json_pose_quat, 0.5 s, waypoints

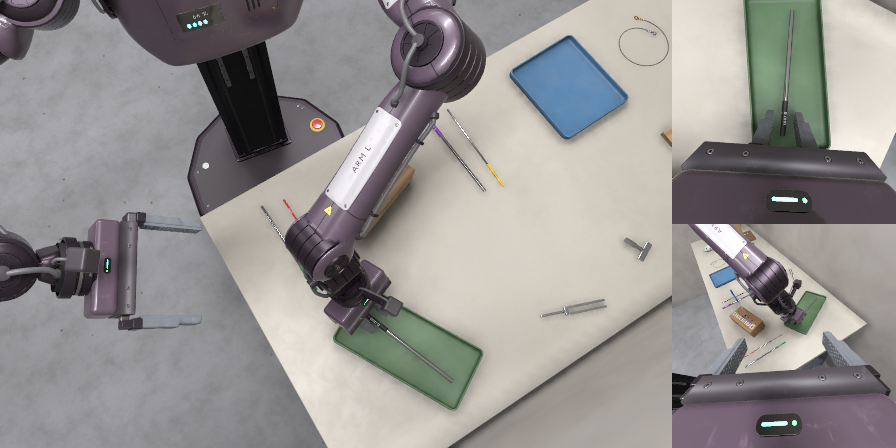R 480 -168 315, 23 78 -59, 95 -31 -4, 110. L 600 61 33, 38 22 -90, 50 -86 0, 28. Camera 680 -36 980, -27 10 -96, 37 93 -1
{"right": {"position": [0.480, -0.168, 0.315], "rotation": [0.281, -0.727, -0.517, -0.355], "gripper": 0.110}, "left": {"position": [0.600, 0.061, 0.033], "rotation": [0.059, -0.940, -0.253, -0.220], "gripper": 0.028}}

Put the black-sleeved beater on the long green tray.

{"right": {"rotation": [0.280, -0.727, -0.517, -0.355]}, "left": {"position": [0.587, 0.068, 0.098], "rotation": [0.087, -0.913, -0.246, -0.314], "gripper": 0.104}}
